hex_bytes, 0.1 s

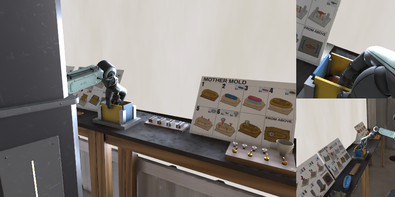R -191 294 1063, -27 93 23, 54 -5 84, 7, tips 19 42 148, 31 67 150, 8 68 149, -13 51 68. Base. Camera 402, 0 23 97, 100 -1 0

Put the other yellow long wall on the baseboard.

81C7FB7B67FC7FF80EC4A7FF7D380080083A7FF8008347FF8007F2829800800800
